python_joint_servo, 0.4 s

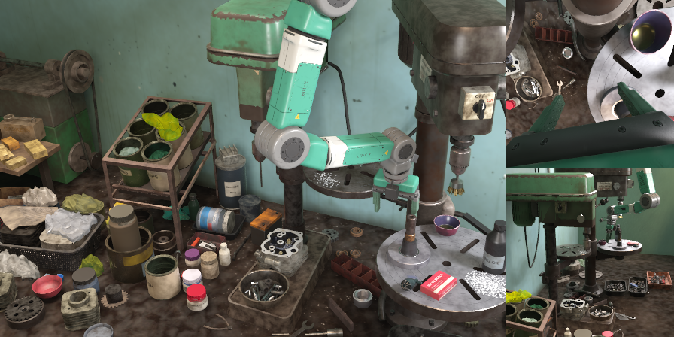R joints 20 -25 4 105 6 -73 -36, 223 -88 485, 14 3 -99, 20 -98 0, 93. Torso joints 71. Base. Camera -1134 -771 1479, 65 58 -49, 64 -77 -5
arm.servo_j([0.346, -0.440, 0.062, 1.825, 0.112, -1.271, -0.628])
arm.gripper.move(0.093)
torso.move(0.071)
base.move(0.000, 0.000, 0.000)

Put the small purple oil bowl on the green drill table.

arm.servo_j([0.304, -0.230, 0.194, 1.632, 0.157, -1.321, -0.933])
